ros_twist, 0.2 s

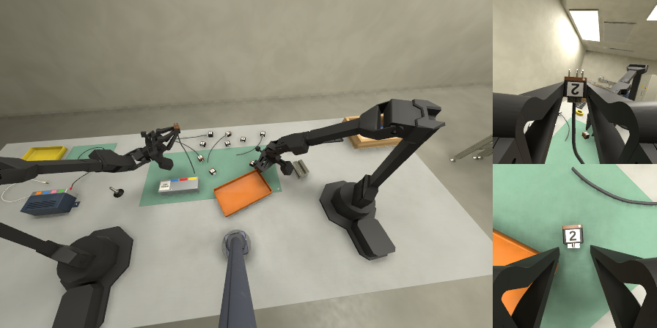R 316 -157 24, 29 31 -91, 72 -70 -1, 38. L 380 142 236, 30 -90 30, -95 -25 20, 24. Camera -90 -15 655, 55 -12 -83, -21 -98 0

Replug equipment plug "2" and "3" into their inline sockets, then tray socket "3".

right_twist: {linear: {x: 0.006, y: 0.005, z: -0.007}, angular: {x: 0.05, y: -0.03, z: -0.01}}
right_gripper: {position: 0.038}
left_twist: {linear: {x: 0.000, y: 0.000, z: 0.000}, angular: {x: 0.00, y: 0.00, z: 0.00}}
left_gripper: {position: 0.014}
